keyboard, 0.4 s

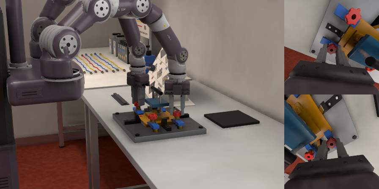R 128 510 1668, 0 100 0, 100 0 -8, 31. L -23 510 1813, 0 100 0, 60 0 -80, 31. Base. Camera 592, 0 26 97, 100 1 0

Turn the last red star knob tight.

R> e31 z15 L> s1 e8 z15
